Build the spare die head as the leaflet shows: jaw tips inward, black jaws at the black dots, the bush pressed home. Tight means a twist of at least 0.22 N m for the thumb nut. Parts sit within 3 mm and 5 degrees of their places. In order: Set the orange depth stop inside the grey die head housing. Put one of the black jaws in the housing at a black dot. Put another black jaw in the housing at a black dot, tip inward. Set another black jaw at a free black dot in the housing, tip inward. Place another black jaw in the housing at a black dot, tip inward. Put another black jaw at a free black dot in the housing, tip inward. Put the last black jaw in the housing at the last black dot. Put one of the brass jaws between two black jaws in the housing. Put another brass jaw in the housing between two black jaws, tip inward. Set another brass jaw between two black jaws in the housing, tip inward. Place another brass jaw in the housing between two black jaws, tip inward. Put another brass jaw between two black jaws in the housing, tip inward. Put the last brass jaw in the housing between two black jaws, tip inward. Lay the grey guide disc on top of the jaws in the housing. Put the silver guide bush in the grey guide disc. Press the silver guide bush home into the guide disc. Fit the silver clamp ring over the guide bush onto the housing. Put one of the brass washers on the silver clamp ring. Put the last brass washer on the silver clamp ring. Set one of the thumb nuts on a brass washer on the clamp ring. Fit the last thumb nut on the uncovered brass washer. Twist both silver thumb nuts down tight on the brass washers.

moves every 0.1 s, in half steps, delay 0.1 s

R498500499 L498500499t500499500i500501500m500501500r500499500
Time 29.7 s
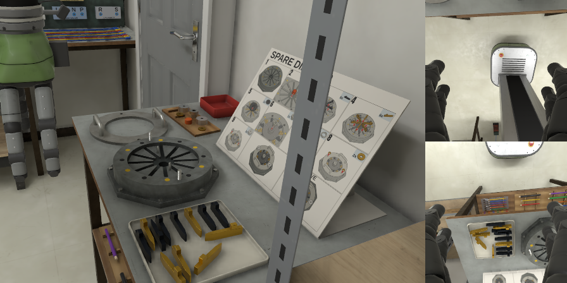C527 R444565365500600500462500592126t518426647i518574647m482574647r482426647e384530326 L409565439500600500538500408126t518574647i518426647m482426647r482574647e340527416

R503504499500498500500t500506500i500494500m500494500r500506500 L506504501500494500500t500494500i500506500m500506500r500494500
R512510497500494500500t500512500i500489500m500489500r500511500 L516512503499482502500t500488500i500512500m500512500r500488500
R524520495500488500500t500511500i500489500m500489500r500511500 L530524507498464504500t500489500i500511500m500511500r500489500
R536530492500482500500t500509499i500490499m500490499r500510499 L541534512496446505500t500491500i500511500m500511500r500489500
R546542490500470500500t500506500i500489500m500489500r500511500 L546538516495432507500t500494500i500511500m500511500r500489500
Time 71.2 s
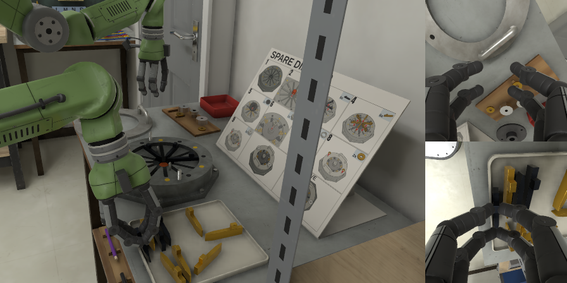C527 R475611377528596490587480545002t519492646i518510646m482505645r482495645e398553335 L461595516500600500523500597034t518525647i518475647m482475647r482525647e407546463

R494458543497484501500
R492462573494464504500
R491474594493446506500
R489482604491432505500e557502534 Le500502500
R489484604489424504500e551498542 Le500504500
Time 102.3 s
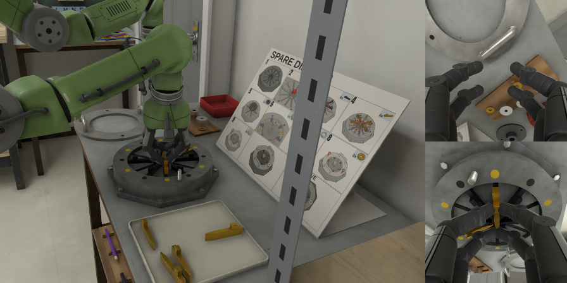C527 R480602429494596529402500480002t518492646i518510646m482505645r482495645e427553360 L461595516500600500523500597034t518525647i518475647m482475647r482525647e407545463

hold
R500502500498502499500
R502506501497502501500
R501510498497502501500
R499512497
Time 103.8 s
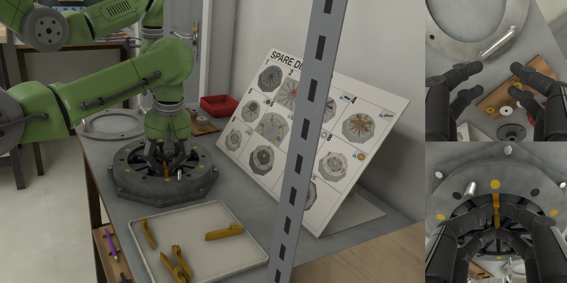C527 R481607429494596527402500482002t518492646i518510646m482505645r482495645e428554360 L461595516500600500523500597034t518525647i518475647m482475647r482525647e407545463

Rt500499500i500501500m500501500r500499500
Rt500499500i500501500
R498496499502500501500t500499499i500501499m500501499r500499499
R498486499t500498499i500502499m500502499r500498499
R498476495t500497500i500503500m500503500r500497500
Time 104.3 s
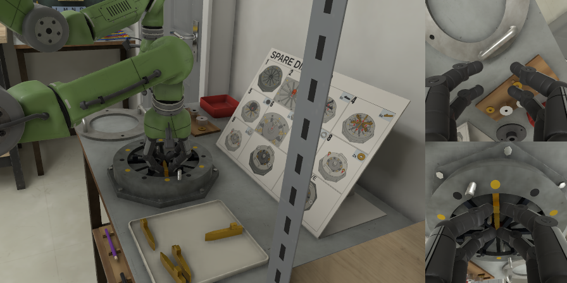C527 R481606429494596527402499482007t518489646i518512647m482507645r482493645e428554360 L461595516500600500523500597034t518525647i518475647m482475647r482525647e407545463

R494470473501496498500
R490472449500492500500i500501500m500504501r500496501
R487488426500486500500m500504501r500496501
R483508409500478500500
R480520402500474500500t500499500m500502501r500498501
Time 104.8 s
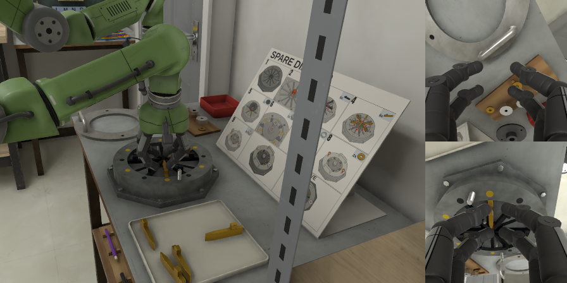C527 R479601417493596527404500474011t518487647i518514646m482512646r482488646e420553353 L461595516500600500523500597034t518525647i518475647m482475647r482525647e407545463

R481522404498474499500r500498501
R483522416498478499500m500501501
R485522430498484499500
R490520449
R493518471498496499500
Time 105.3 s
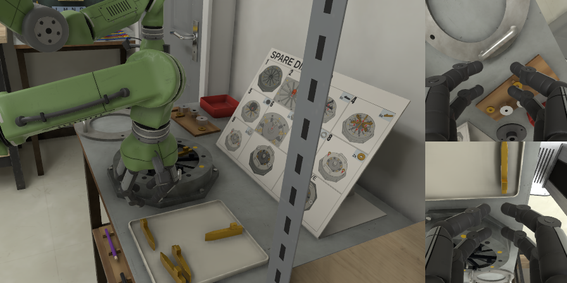C527 R474607393488596525410501456012t518486647i518514646m482514647r482486647e410552349 L461595516500600500523500597034t518525647i518475647m482475647r482525647e407545463

R498510486
hold
hold
R498500499
R498502499e502510501 Le500510500
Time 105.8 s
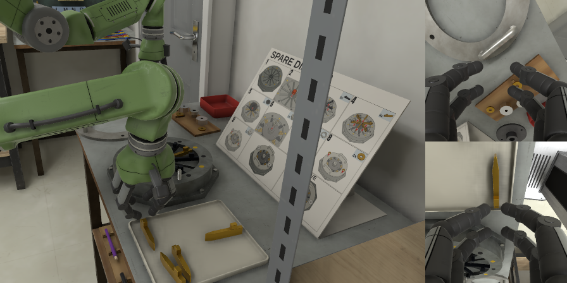C527 R474609392488596524411500455012t518486647i518514646m482514647r482486647e409552349 L461595516500600500523500597034t518525647i518475647m482475647r482525647e407545463

R498510499
R498518499501502503500
R499518497
R499516497
R498508499
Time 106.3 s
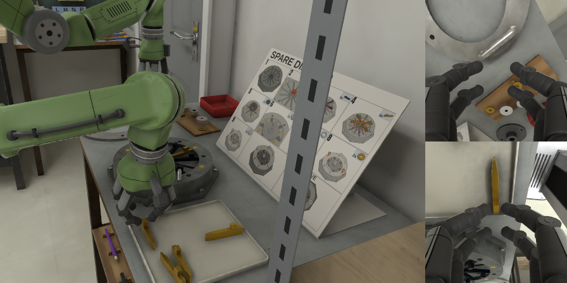C527 R474613392487596525410499456012t518486647i518514646m482514647r482486647e410554349 L461595516500600500523500597034t518525647i518475647m482475647r482525647e407547464

R498502499
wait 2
Rt501505500i500496500m500494500r500505500
hold
Rt500505500i500496500m500494500r500505500
Rt499500500i500498500m500494500r500505500
